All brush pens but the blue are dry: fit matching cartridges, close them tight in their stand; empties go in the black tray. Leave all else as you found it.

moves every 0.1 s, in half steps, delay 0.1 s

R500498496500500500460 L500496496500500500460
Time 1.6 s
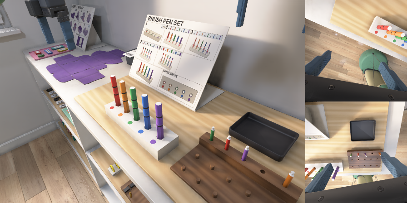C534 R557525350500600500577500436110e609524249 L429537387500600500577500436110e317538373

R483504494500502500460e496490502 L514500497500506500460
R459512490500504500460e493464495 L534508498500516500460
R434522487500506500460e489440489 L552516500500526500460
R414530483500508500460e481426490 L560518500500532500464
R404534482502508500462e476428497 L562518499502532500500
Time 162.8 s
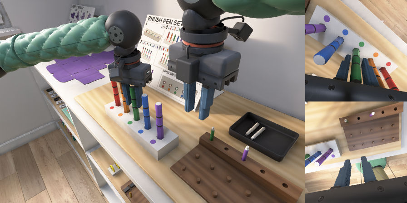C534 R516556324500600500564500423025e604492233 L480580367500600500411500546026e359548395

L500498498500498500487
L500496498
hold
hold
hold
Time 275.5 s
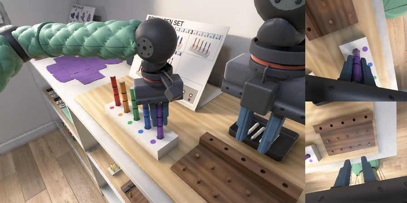C534 R534556302500600500564500423025e611492204 L498581345500600500400500508017e385539399

L500500498500610500500
L500500498500608500500e506514501
L500500498500612500500
L500500498500612500500
L498500498500610500500e506518501
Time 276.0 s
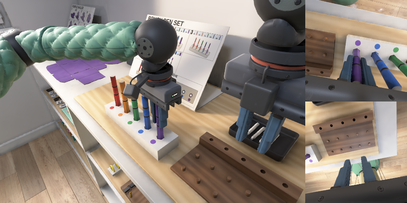C534 R534556303500600500564500423025e611492203 L498581345500600500457500590017e386542399

L498500498500604500500
L500500498500564500500
L500500498500522500515
hold
hold
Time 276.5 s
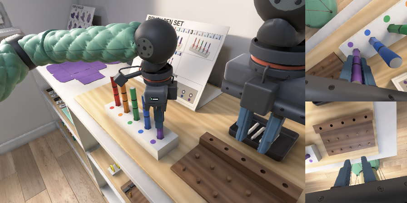C534 R534556303500600500564500423025e611492204 L498582345500600500516500599032e386544399

hold
hold
hold
hold
L500470498500496500500
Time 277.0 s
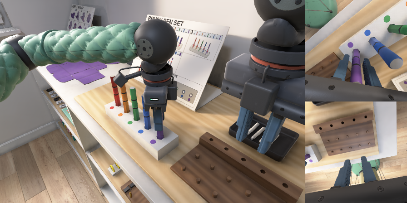C534 R534556303500600500564500423025e611492204 L498582345500600500516500599032e386544399

L500438498500492500500
L500412496502488500500e510454497
L498396498502486500500e510446495
L492388505500484500500e503450494
L486392516500482500500e493456493
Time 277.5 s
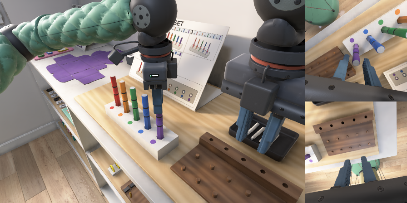C534 R534556302500600500564500423025e611492204 L497561346500600501506499600032e387532398

L468412536500482500500e465468492
L453430553500484500500
L453450551500488500500
L464466538500492500500
L482482520500494500500
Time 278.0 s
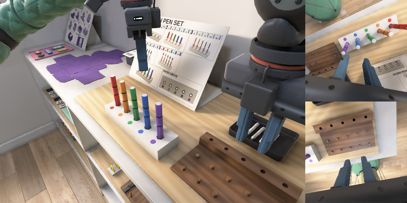C534 R534556303500600500564500423025e611492204 L488542357500600500492500600032e374527396

L496492504
hold
hold
L500498496
hold
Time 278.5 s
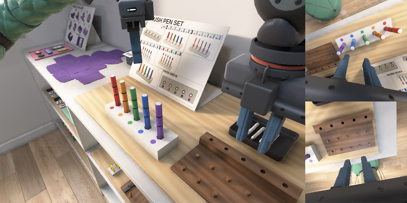C534 R534556303500600500564500423025e611492204 L486540359500600500490500599032e373527395

L500498496
hold
hold
hold
hold
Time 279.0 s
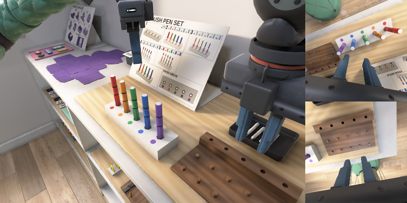C534 R534556303500600500564500423025e611492204 L486540359500600500490500599032e373527395

hold
hold
hold
hold
hold
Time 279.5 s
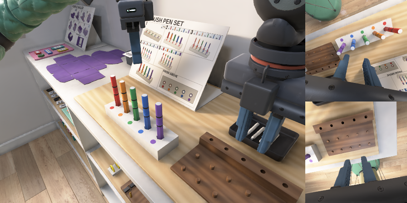C534 R534556303500600500564500423025e611492204 L486540359500600500490500599032e373527395

done
